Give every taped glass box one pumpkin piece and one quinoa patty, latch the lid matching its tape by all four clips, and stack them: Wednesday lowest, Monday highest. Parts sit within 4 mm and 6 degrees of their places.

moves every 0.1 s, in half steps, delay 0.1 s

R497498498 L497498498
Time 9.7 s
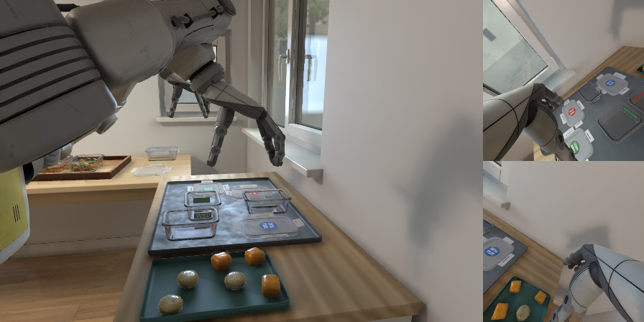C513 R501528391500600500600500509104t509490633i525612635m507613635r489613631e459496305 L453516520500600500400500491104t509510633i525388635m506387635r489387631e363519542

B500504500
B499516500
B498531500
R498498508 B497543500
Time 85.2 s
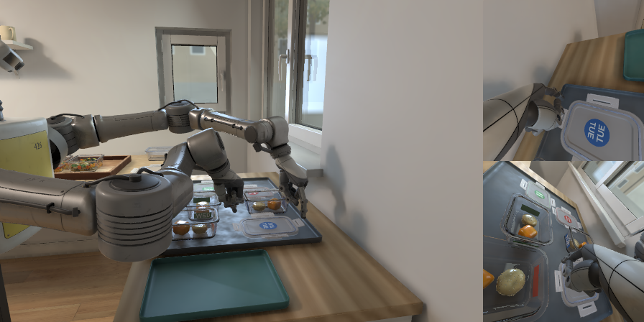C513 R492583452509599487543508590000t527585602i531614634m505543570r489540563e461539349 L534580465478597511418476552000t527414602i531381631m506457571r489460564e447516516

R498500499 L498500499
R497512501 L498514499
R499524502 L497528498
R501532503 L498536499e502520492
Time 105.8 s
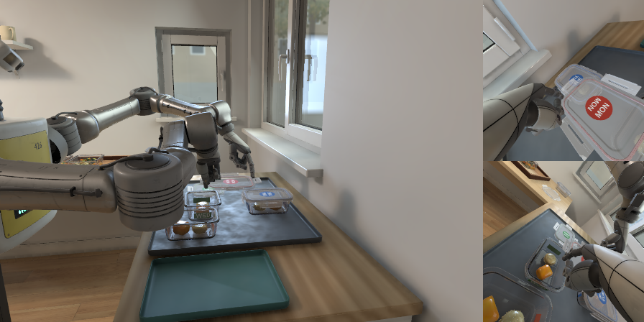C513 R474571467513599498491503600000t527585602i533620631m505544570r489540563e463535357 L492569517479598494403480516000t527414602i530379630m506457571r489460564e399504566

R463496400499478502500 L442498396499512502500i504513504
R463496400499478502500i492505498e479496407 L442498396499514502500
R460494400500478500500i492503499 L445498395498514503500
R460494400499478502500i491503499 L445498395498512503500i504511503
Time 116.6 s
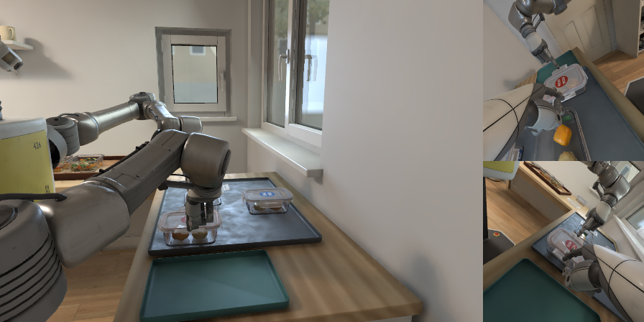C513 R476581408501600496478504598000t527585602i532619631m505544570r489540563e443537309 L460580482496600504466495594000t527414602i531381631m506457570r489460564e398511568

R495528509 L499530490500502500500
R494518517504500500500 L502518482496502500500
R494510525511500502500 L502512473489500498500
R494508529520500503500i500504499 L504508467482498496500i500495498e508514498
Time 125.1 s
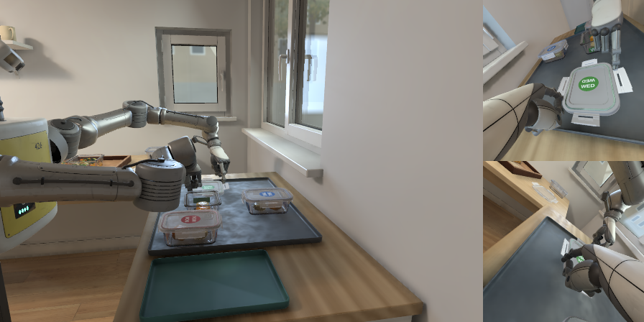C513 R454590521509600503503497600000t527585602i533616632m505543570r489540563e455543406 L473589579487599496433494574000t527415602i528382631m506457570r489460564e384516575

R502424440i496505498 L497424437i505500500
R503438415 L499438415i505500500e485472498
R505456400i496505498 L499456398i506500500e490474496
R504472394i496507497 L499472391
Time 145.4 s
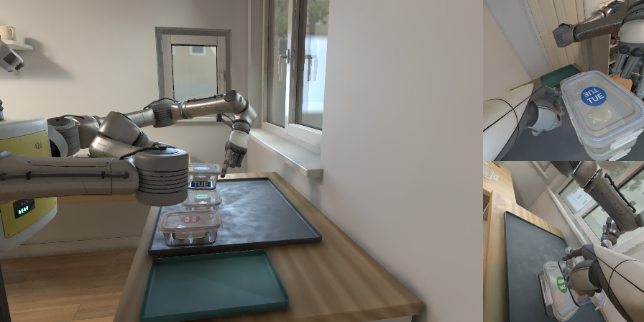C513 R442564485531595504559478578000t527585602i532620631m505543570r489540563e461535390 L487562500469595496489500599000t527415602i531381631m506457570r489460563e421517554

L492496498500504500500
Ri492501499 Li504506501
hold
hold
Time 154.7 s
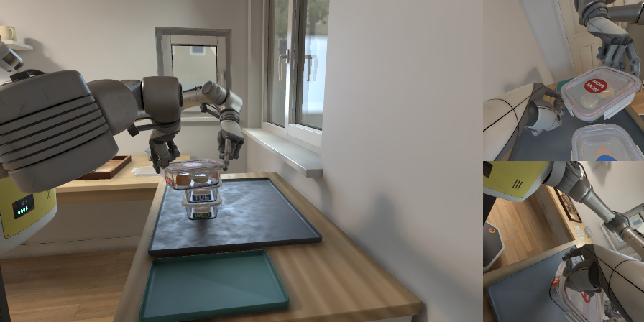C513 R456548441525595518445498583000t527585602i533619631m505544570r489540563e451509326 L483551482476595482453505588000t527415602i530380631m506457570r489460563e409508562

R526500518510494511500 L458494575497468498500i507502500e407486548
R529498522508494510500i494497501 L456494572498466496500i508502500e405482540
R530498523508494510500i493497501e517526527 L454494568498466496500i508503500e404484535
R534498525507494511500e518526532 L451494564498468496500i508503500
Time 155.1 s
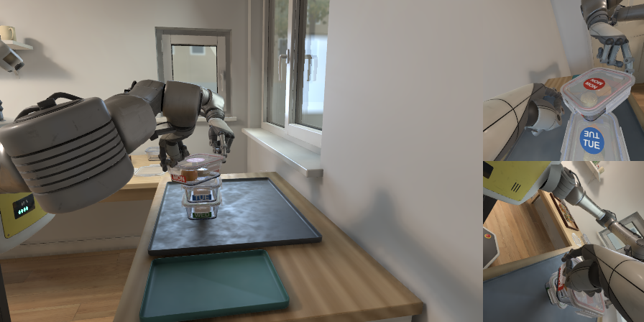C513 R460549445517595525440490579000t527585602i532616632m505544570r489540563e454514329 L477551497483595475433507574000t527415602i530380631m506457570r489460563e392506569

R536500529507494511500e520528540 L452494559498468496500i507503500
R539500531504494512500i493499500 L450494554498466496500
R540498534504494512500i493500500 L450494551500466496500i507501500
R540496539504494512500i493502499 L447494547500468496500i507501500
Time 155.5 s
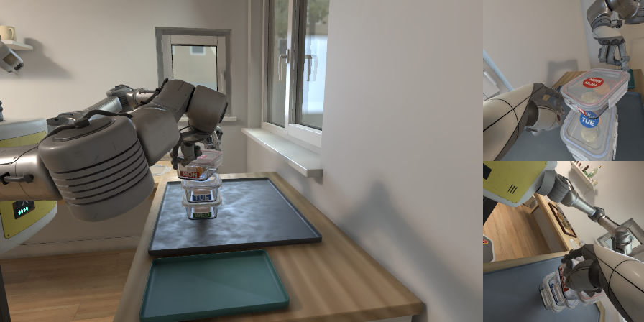C513 R468550452506595530434481573000t527585602i531611634m505544570r489540563e459520340 L467550512494595469414511549000t527415602i531384631m506457570r489460563e365502575

R539498540502496513500 L450494540500470496500
R529498532501498510500i494506498 L462496528500478496500i507499499
R519498523501500506500 L474496515499486497500
R510498513501502503500i495510497 L485496502501494498500i507496499
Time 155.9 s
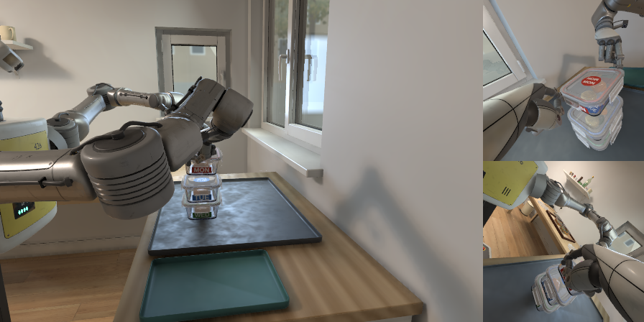C513 R475550459497595531432475569000t527585602i529609634m505544570r489540563e462524351 L459550521503595469405513529000t527415602i532385632m506457570r489460563e350501574

R503496507499502502500 Li506496498
Ri496511496 Li506496498
Ri496512496 L498496492
Ri496513495
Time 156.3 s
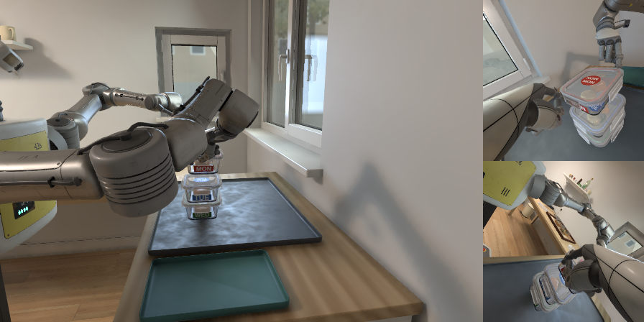C513 R476550460496595530431475568000t527585602i529612633m505544570r489540563e462524353 L458550522504595469404513526000t527415602i531383631m506457570r489460563e348500574

Ri496514494 Li507497499
Ri496513494 Li507497499
Ri495511495
hold
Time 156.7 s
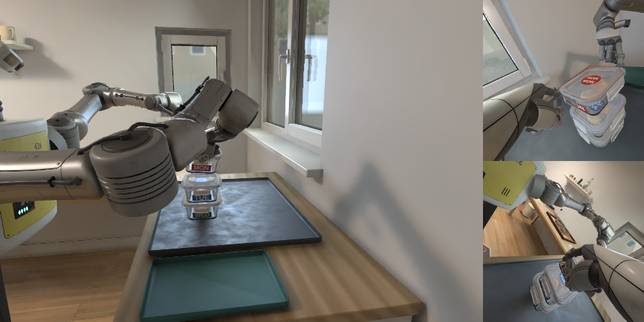C513 R476550460496595530431475568000t527585602i532621630m505544570r489540563e462524353 L458550522504595469404513526000t527415602i531380631m506457570r489460563e348500574

Ri494508496
R499498502i494507497
R499506502i494507497 L499506490
R500516500 L503516488
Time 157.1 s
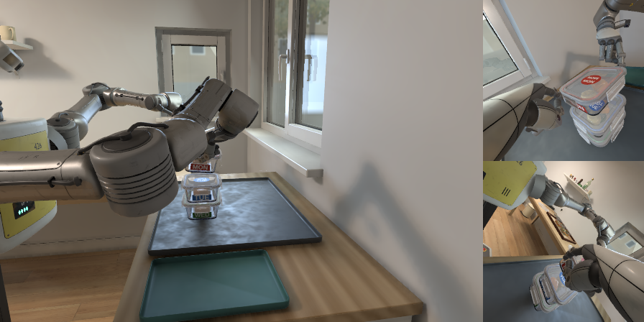C513 R476550460496595530431475568000t527585602i532623629m505544570r489540563e462524353 L458550522504595469404512526000t527415602i531380631m506457570r489460563e348500574

R502524501500506500500i494505498e499508497 L506526487500506500500
R502528501i494504498e499512497 L506530487i508499499
R500524500i493503499e499512497 L500526488
R497518501i493502499 L496518491
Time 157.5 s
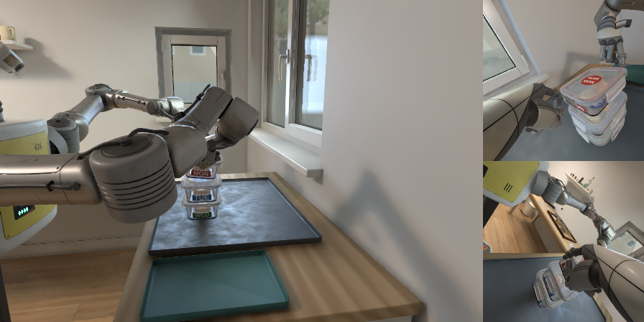C513 R476556460497595531431476568000t527585602i532623629m505544570r489540563e462527351 L460556522503595469404512526000t527415602i531380631m506457570r489460563e351502575

R493512503i493501500 L494512491
R493510503 L494510491501504498500
R495506504i493503499 L493506493
R495504504 L493506493i508500499
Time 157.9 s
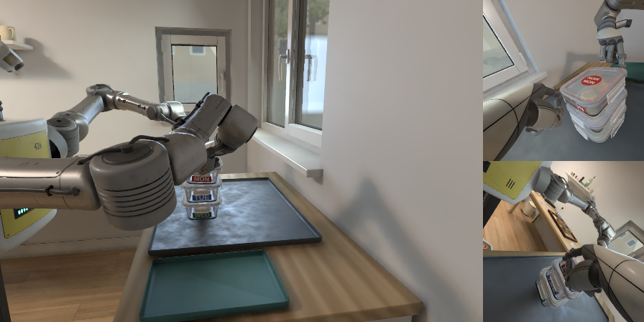C513 R476559460497595531431476568000t527585602i532621630m505544570r489540563e462529351 L459559522503595469404512526000t527415602i531380631m506457570r489460563e351501575

R494504501i492502499 L494504494
R497502498 L498502496i508501499
R496502495500504500500i493501499 L499502497i507502499
R496502495i494500500 L500502500
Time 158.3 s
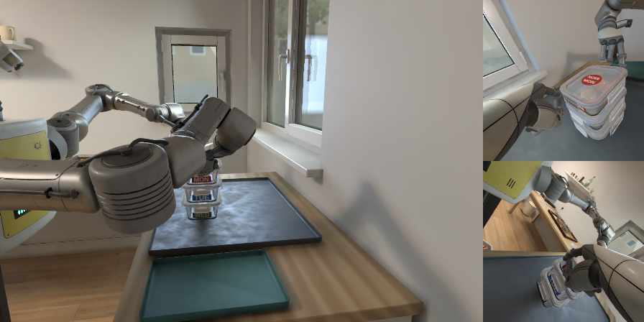C513 R475561459497595531431475569000t527585602i529621630m505544570r489540563e462529350 L458560522503595469404512526000t527415602i533380630m506457570r489460563e350501575

R495500490i496499500 L502500504i504502500
R493498484i496499500 L504498509i504502500
R493498484i500499500 L504498509
R494498487i505499501 L502496508i497500501
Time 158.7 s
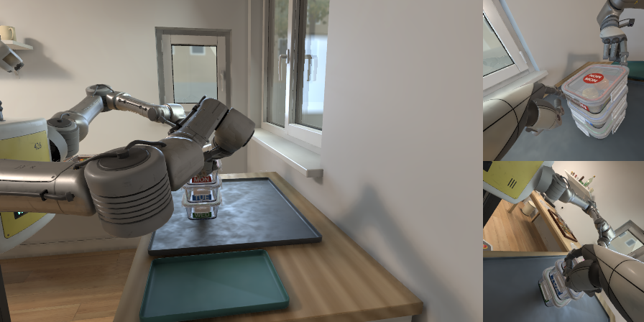C513 R474561457497595531432475569000t527585602i524620630m505544570r489540563e461530347 L459561524503595469405512528000t527415602i538382630m506457570r489460563e351502575

R495498492i506499501 L501496506i494500501
R496498495 Li494499501
Ri502499500 L498498499
R498498496 L498498499
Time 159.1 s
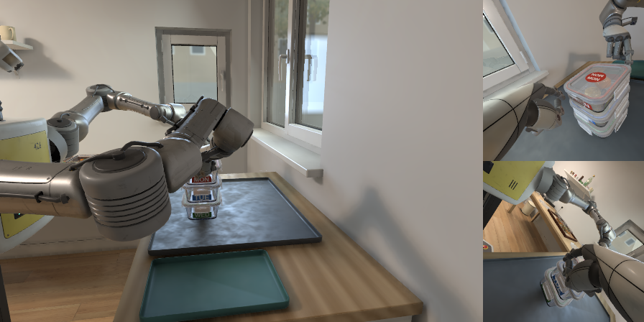C513 R473561456497595531433475570000t527585602i530619631m505544570r489540563e461530346 L460561526503595469405512528000t527415602i532381631m506457570r489460563e351502575

Li499500500
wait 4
R498498496 L499498494
hold
R499498497
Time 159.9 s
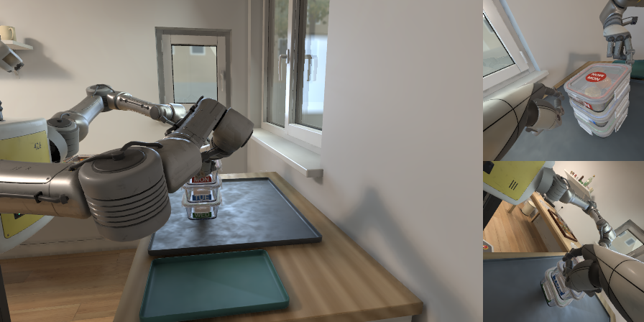C513 R473561456497595531433475570000t527585602i531618631m505544570r489540563e461530346 L460561525503595469405512528000t527415602i531381631m506457570r489460563e351502575

L498496499
hold
R497488498 L498486499
R498470496 L497470498
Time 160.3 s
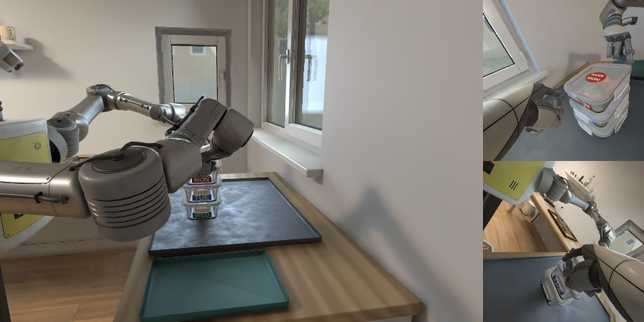C513 R474561456497595531433475570000t527585602i531618631m505544570r489540563e461529346 L460560525503595469405512528000t527415602i531381631m506457570r489460563e351502575

R500450496500502500500e500470504 L496450500
R501434494500506500500e497456498 L496432502
R507438488497516501500 L498436511
R514460481496526500500 L498460518
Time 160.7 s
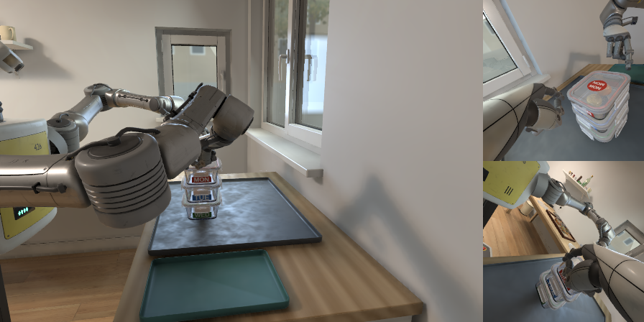C513 R474550455498595530435476572000t527585602i531618631m505544570r489540563e460521345 L460549526503595469405513528000t527415602i531381631m506457570r489460563e349500574

R522480476493532500500 L497482524
R525486475493534500500 L496488526
R523490474493536500500 L495488527
R524490472493536500500 L495488527
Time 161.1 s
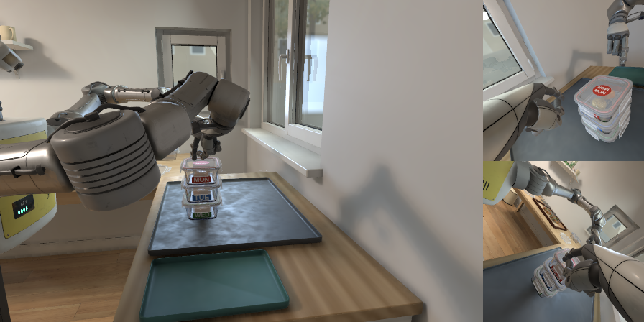C513 R480545450504597525454480587000t527585602i531618631m505544570r489540563e457515338 L459545532503595469405512528000t527415602i531381631m506457570r489460563e347500574

R524488472494536501500 L495488527
R523488474494536501500e485464479 L497490528
R525490475493534503500e484464481 L497490528
R525490475493534503500e484466483 L495490527
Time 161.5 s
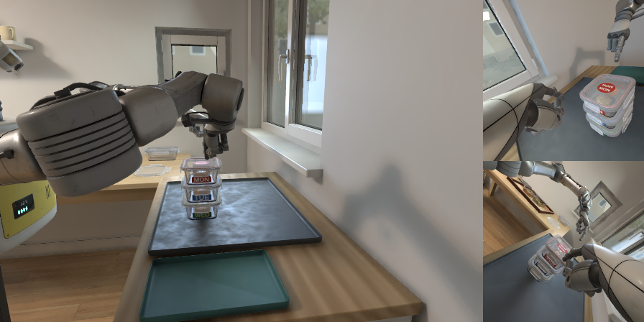C513 R485543445508598518479484597000t527585602i531618631m505544570r489540563e454507332 L459543538503595469405512528000t527415602i531381631m506457570r489460563e346500574

R521490478494530501500 L496490521
R512492484497522501500 L498492515
R507496488497514501500 L498494508
hold
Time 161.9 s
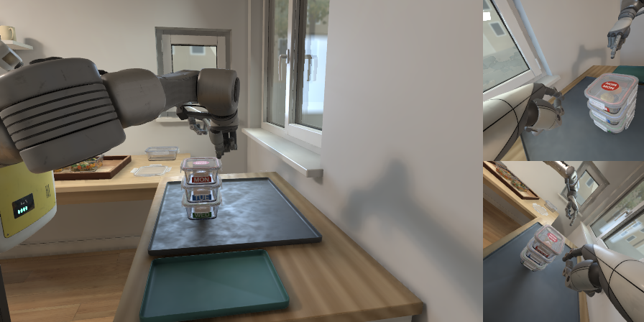C513 R490542441509599513499487599000t527585602i531618631m505544570r489540563e451502330 L458542543503595469405512528000t527415602i531381631m506457570r489460563e346499574

hold
L498498499
hold
hold
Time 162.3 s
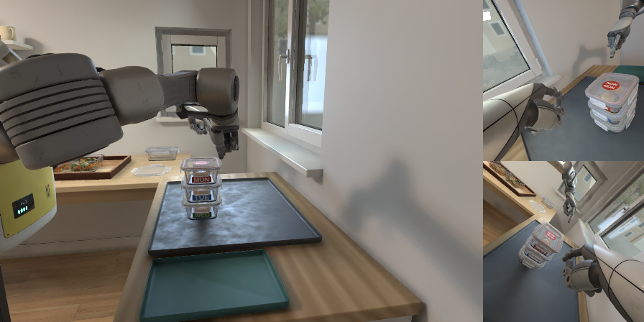C513 R490542440510599512500488599000t527585602i531618631m505544570r489540563e451502330 L458542543503595469405512528000t527415602i531381631m506457570r489460563e346499574

hold
R499498497
hold
hold
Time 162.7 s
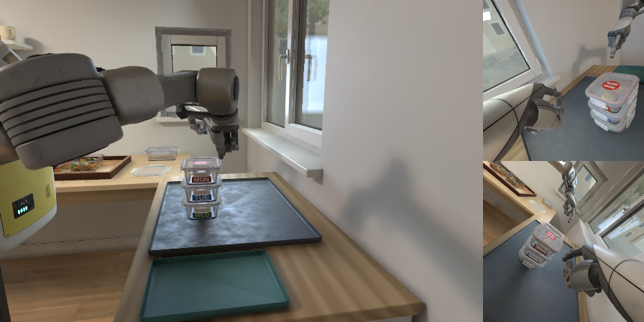C513 R490542440510599512500488599000t527585602i531618631m505544570r489540563e451502330 L458542543503595469405512528000t527415602i531381631m506457570r489460563e346499574

hold
hold
hold
hold
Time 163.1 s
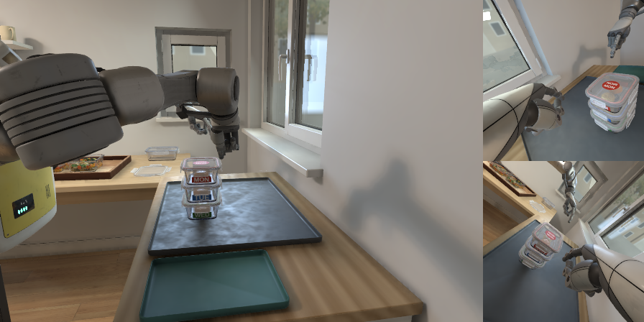C513 R490542440510599512500488599000t527585602i531618631m505544570r489540563e451502330 L458542543503595469405512528000t527415602i531381631m506457570r489460563e346499574

done
